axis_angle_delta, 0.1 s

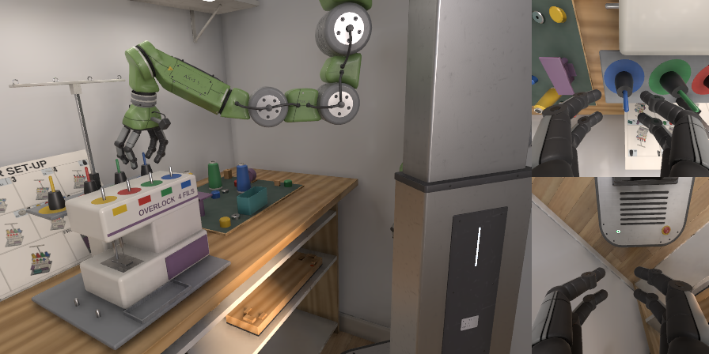R 229 -118 650, 0 0 -100, 0 100 0, 40, tips 18 -28 146, 18 28 147, -18 28 147, -18 -28 147. L 203 718 1050, 21 21 -96, -68 73 1, 54, tips 18 35 146, 18 -35 146, -18 -35 147, -18 35 147. Base. Camera -758 586 1236, 94 -20 -27, -22 -97 -7

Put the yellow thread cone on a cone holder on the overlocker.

right position: 0.0 0.0 0.0; rotation: -0.86 -0.51 -0.03 0.1; gripper: 4.0; index: 0.0 0.0 0.0; middle: 0.0 0.0 0.0; ring: 0.0 0.0 0.0
left position: 3.2 -1.0 1.9; rotation: 0.16 -0.09 -0.98 7.6; gripper: 5.5; index: 0.0 -0.1 0.0; middle: 0.0 0.0 0.0; ring: 0.0 0.0 0.0
base: 0.0 0.0 0.0
